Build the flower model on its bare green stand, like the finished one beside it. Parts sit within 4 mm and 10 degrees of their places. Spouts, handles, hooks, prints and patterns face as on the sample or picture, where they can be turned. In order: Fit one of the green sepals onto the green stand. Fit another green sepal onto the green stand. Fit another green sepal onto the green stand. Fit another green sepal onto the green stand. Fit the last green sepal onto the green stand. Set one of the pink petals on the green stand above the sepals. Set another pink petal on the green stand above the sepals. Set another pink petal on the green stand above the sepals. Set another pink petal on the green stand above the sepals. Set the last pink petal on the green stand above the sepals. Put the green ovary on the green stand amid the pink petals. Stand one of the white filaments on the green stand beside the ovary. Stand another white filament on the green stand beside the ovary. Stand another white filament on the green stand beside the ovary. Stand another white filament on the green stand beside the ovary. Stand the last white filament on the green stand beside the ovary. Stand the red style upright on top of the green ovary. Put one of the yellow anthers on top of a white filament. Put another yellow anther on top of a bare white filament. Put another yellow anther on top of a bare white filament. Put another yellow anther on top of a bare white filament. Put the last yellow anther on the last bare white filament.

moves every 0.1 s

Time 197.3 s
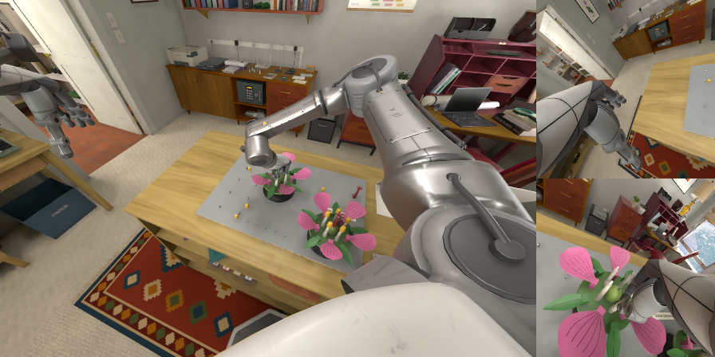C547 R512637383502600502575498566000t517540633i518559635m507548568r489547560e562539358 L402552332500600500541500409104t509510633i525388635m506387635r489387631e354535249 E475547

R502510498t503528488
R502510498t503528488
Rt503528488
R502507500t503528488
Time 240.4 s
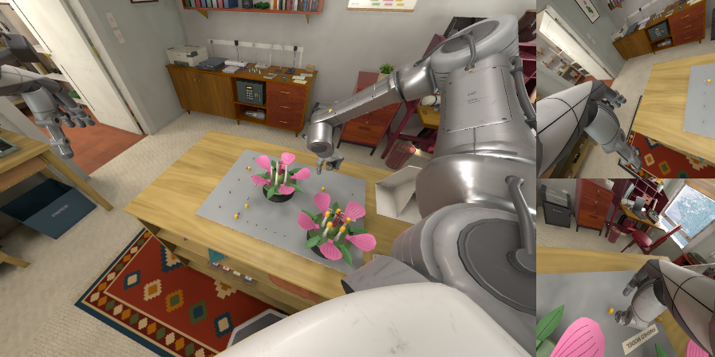C547 R563636388494600505591503541020t515526634i517576636m507547580r489544571e595522344 L402552332500600500541500409104t509510633i525388635m506387635r489387631e354535249 E475547

R518547499497506496500
R511545499497505497500
R505540498498504497500
R502529498499504498500e482522511
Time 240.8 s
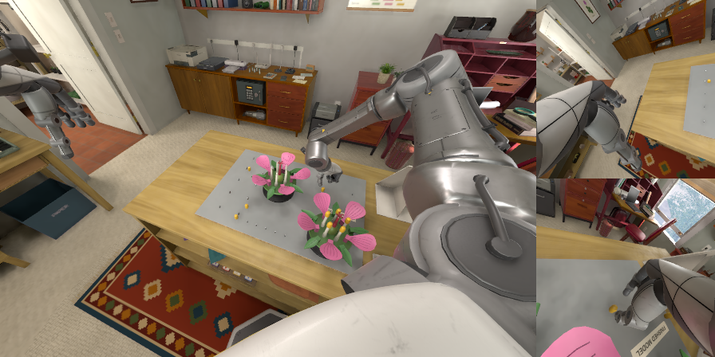C547 R568655388499600500594501534020t515526634i517576636m507547580r489544571e589535349 L402552332500600500541500409104t509510633i525388635m506387635r489387631e354535248 E475547

R500519498
R500509499500501500500
hold
hold
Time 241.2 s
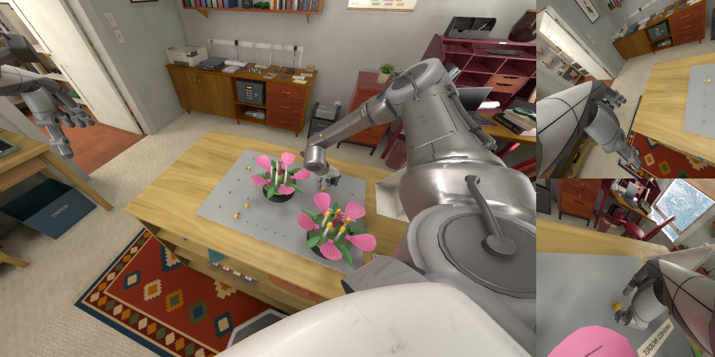C547 R568659388499600500595501533020t515526634i517576636m507547580r489544571e586539351 L402552332500600500541500409104t509510633i525388635m506387635r489387631e354535249 E475547

R500506499t500501500i499498500
R500514499t501505500i500494500
R500514499i500494500
R500509499t501504500i500494500
